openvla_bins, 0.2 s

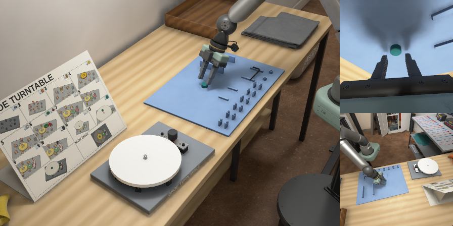R 136 -133 1743, -33 87 36, 58 49 -65, 38. Base. Camera 1003, -1 -79 -61

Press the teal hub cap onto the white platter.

128 135 134 128 128 128 88 128 128 128
